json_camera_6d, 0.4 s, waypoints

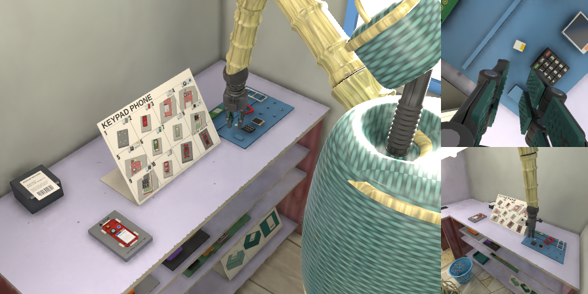R 56 -95 1952, 2 67 75, 97 18 -19, 24. Camera 1264, 1 -76 -65
{"arm": {"position": [0.056, -0.095, 1.952], "rotation": [0.256, -0.724, 0.641, 0.966, 0.178, -0.185], "gripper": 0.024}}

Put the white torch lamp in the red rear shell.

{"arm": {"position": [0.068, -0.122, 2.004], "rotation": [0.355, -0.707, 0.611, 0.934, 0.245, -0.259], "gripper": 0.024}}
